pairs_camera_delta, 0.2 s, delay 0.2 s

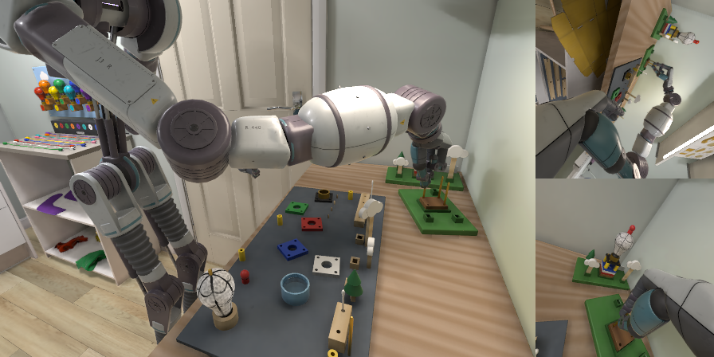R 423 3 738, 16 88 44, 82 -37 44, 0, tips 21 48 153, 25 68 156, 9 56 79. L -77 -94 907, 6 -27 -96, -64 -75 17, 119, tips 21 14 152, 30 -130 154, 6 -130 154. Base. Camera 415, -7 -91 -40

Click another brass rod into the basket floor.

R: rotation rx=-0.1 ry=-0.1 rz=+0.1 thumb thumb_x=+0 thumb_y=-1 thumb_z=+0 index index_x=+0 index_y=+1 index_z=+0 middle middle_x=+0 middle_y=+0 middle_z=+0 | L: position x=+1 y=+0 z=+0 thumb thumb_x=+0 thumb_y=+0 thumb_z=+0 | base forward=+0 left=+0 turn_left=+0.0
